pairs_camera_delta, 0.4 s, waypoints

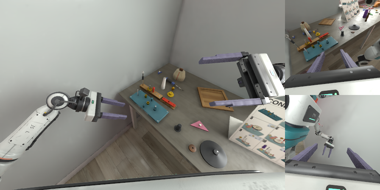R 202 -43 285, -100 7 3, -6 -96 27, 128. L -102 81 495, 79 24 57, 24 73 -64, 67. Base. Camera 1352, 0 -66 -75

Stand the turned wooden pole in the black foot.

R: position x=+0 y=+0 z=+0 rotation rx=+0.0 ry=+0.1 rz=+0.1 | L: position x=+1 y=+0 z=+0 | base forward=+0 left=+0 turn_left=-11.5
